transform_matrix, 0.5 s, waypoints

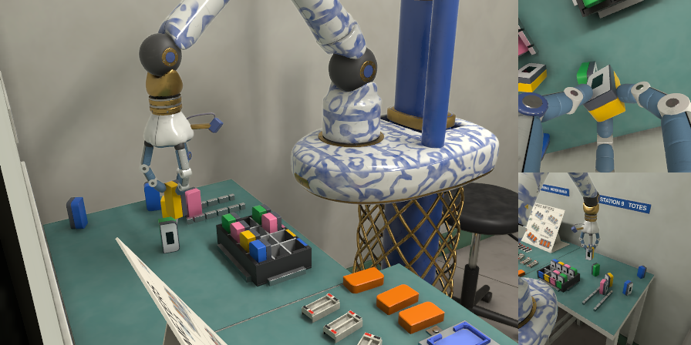R 537 64 163, 1 -1 -100, 76 64 0, 29, tips 0 -22 146, 19 11 146, -20 12 146. Base. Camera 791 946 553, -41 -83 -38, -89 46 -4
matrix: -0.645 0.764 0.012 0.537 0.764 0.645 -0.008 0.064 -0.013 0.004 -1.000 0.163; gripper: 0.029; thumb: 0.000 -0.022 0.146; index: 0.019 0.011 0.146; middle: -0.020 0.012 0.146
base: 0.000 0.000 0.000

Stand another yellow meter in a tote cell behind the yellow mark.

matrix: -0.483 0.875 0.004 0.361 0.875 0.483 -0.010 0.173 -0.011 -0.001 -1.000 0.149; gripper: 0.014; thumb: 0.000 -0.010 0.141; index: 0.004 0.002 0.139; middle: -0.006 0.001 0.139
